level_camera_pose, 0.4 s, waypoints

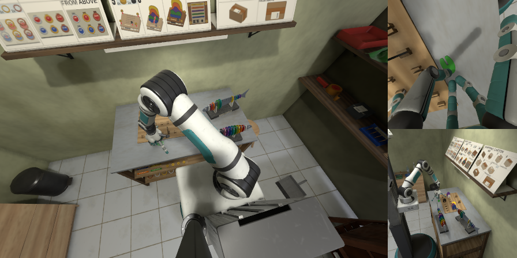R -260 845 396, 0 100 0, -90 0 -43, 13, tips 0 -15 146, 113 -37 129, 9 12 147, -9 12 147, -113 -36 129. Base. Head -14 59. Camera 896, 0 86 51, 100 0 0
R435711349500600500410500457013t500500500i500500500m500500500r500500500l500500500 B500500500 E500500

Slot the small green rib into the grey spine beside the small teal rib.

R437720351500600502404500472013t500500501
